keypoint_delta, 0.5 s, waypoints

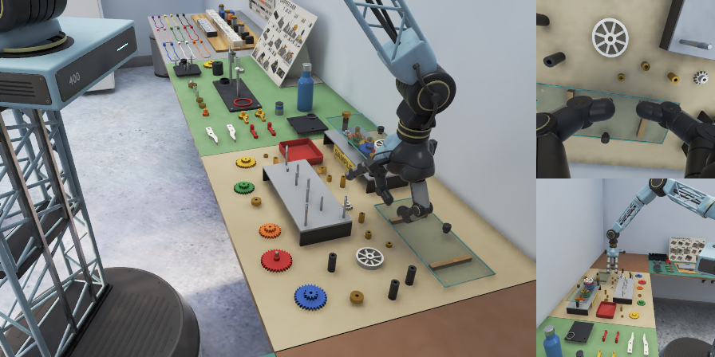R 268 563 752, -2 100 5, -43 -5 90, 23, tips 0 -24 157, 30 125 157, 0 22 160, -30 125 157. Base. Camera 666, 0 54 84, 100 0 0

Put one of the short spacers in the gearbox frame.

R500575500502500496498500504t500500500i500500500m500500500r500500500 B500500500
